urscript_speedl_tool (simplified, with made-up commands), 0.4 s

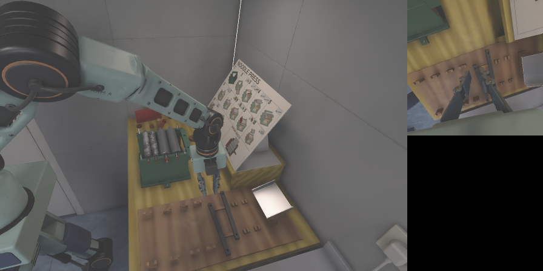R 44 586 458, 9 100 2, 97 -10 21, 26. Base. Camera 700, 3 62 79, 100 -4 0

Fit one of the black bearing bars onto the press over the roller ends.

speedl(in_tool([-0.130, 0.117, 0.081, 0.21, -0.01, 0.01]), a=5)
rq_move(207)
set_base([0.000, 0.000, 0.000])
